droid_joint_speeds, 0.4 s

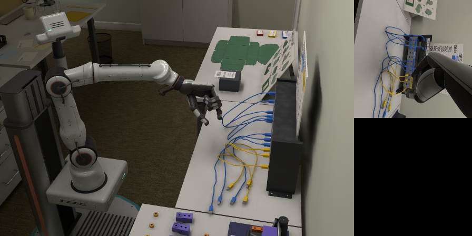R joints -28 -13 111 -54 39 -19, 615 143 196, 55 -53 -65, 70 71 1, 27, tips 21 33 176, 21 100 178, 9 62 105, -14 57 94, -31 56 84. Torso joints 237. Base. Camera 846 -1270 1144, -22 81 -55, 97 24 -3

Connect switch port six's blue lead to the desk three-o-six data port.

[0.32, 0.03, 0.12, -0.35, 0.10, 0.43, 0.80, 0.000, 0.000, 0.000, 0.000, 0.000, 0.000, 0.000, 0.000, 0.000, 0.000, 0.000, 0.000, 0.000, 0.000, 0.000, 0.000, 0.000, 0.000, 0.000]
